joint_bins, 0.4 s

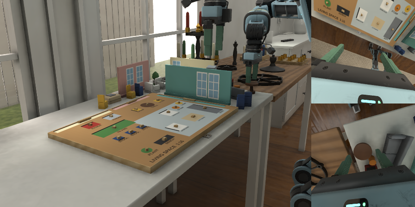R joints 122 39 -112 133 -101 73 -75, 347 -146 70, 1 0 -100, 18 98 1, 72. L joints 9 113 29 122 113 -86 40, 385 377 269, 0 1 -100, 0 -100 -1, 110. Torso joints 406. Base. Camera 142 1289 393, 41 -86 -30, -90 -43 -3

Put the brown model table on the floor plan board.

118 124 118 122 112 120 131 167 127 128 128 128 127 129 128 255 129 128 128 128
